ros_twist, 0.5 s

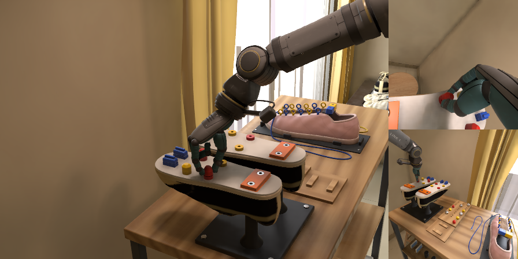R 542 210 178, 0 -1 -100, 70 71 0, 4, tips 13 28 104, 13 52 105, 6 37 53. Base. Camera 142 851 612, 50 -76 -42, -85 -53 -6

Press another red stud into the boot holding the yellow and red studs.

twist: {linear: {x: -0.005, y: -0.005, z: -0.027}, angular: {x: 0.00, y: 0.00, z: 0.00}}
gripper: {position: 0.000}
thumb: {thumb_x: 0.000, thumb_y: 0.000, thumb_z: 0.000}
index: {index_x: 0.002, index_y: -0.003, index_z: -0.004}
middle: {middle_x: 0.000, middle_y: 0.000, middle_z: 0.000}
cmd_vel: {linear: {x: 0.000, y: 0.000}, angular: {z: 0.000}}
